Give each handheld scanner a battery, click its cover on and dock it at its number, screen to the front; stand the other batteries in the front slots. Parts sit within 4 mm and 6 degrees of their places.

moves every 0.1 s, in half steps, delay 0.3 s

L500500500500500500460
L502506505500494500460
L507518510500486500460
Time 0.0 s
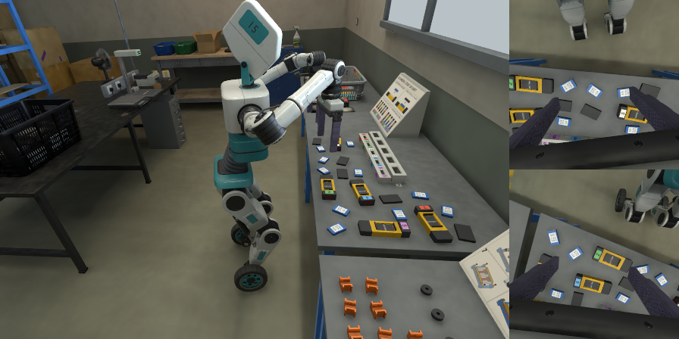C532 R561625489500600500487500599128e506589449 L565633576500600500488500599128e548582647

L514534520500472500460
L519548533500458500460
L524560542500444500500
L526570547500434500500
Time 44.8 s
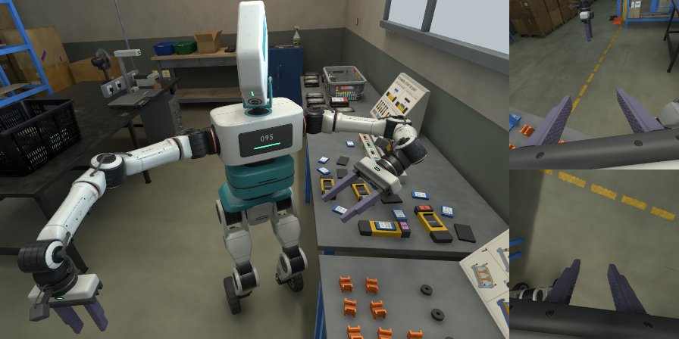C532 R387675349500600501400500493051e388603425 L547633403418549472468500595083e626615492

L497500497 B500500451
B501500453
L500500500 B501500466
B500500485
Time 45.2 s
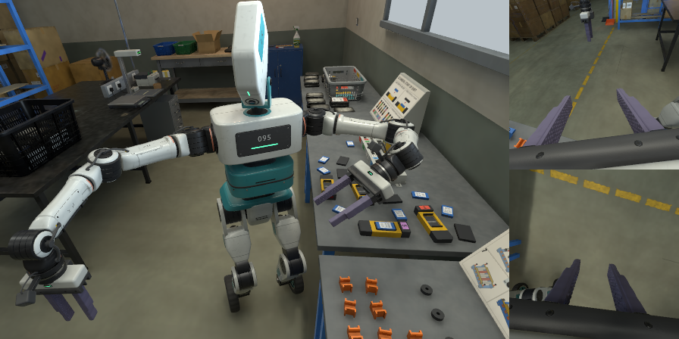C532 R373674359500600500400500502051e382603432 L537633400415549479476500597083e625615483

R504500498 L504500500
hold
hold
L498500501
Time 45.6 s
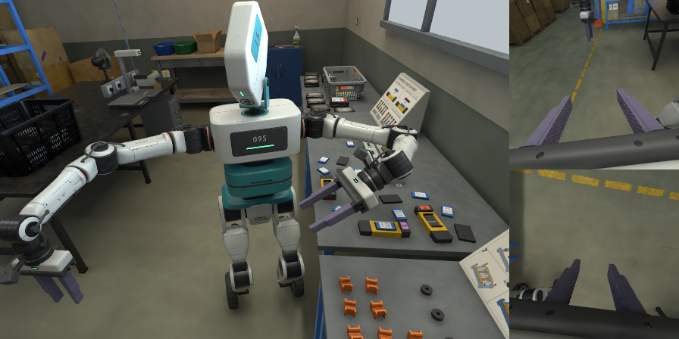C532 R361674370500600500401501510051e374603444 L527633396414550487485500599083e621615469

R500500500
hold
hold
hold
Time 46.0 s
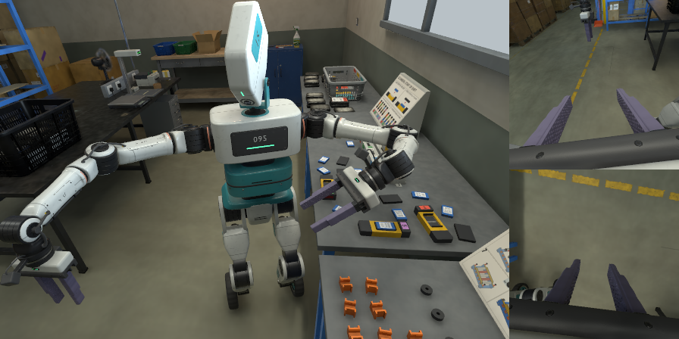C532 R362674369500600500400500510051e374603443 L528632397414549486484500599083e621615470

L519506502501498497473
L542512505504494494500
L570518508507490492500
L591524511510488489500
L607530517511486486500
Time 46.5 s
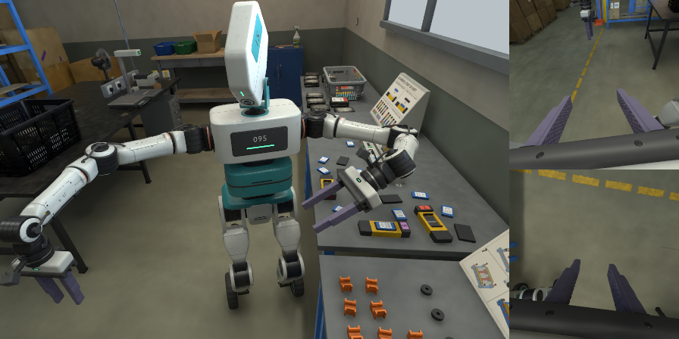C532 R362674369500600500400500510051e374603443 L529633397415550486484500599083e622615471

L615532520512486483500
L618534523513484481500
L617534526513484481500
Re500500500 L616536528514484483500e512488545
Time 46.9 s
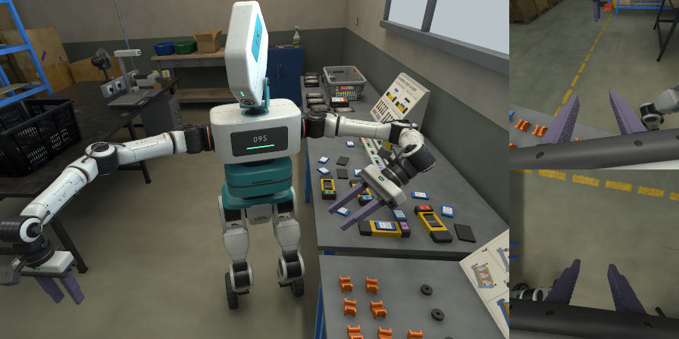C532 R362674369500600500400500510051e374603443 L551639400422559481473495596056e626615481

L615536531514484483500
L616534533514484483500
L615534535513484481500
L613534541513484481500
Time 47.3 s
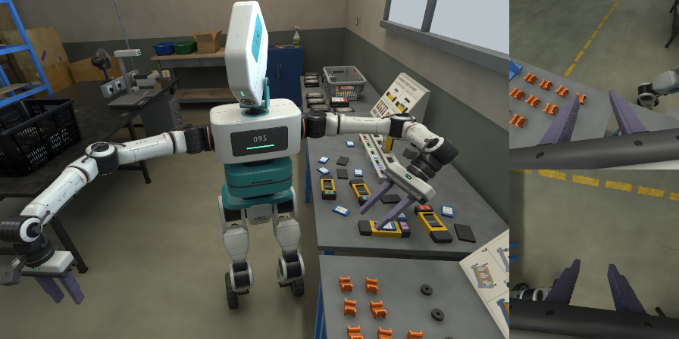C532 R362674369500600500400500510051e374603443 L574646404431569479462490592056e630613492

L612536543513482481500
L611536546513482481500
L609536551516484482500
L608534554516484482500
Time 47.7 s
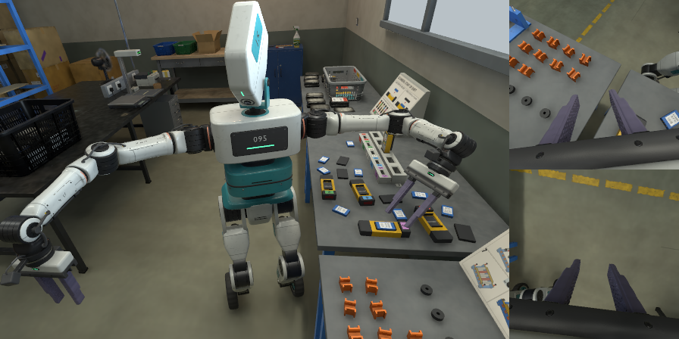C532 R362674369500600500400500510051e374603443 L602654413445581478448487584056e631613500

L607534557513482481500
L605534562513482481500
L602534565515482480500
L600536569515482480500
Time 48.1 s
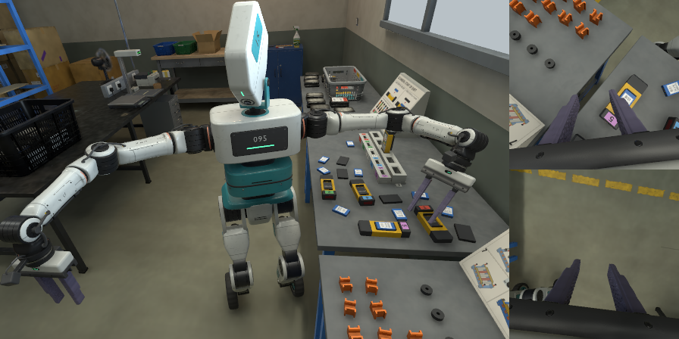C532 R362674369500600500400500510051e374603443 L626661424460589481435487575056e632613507

L597534572513482481500
L595534578513482481500
L592534581515482480500
L588532583515484480500
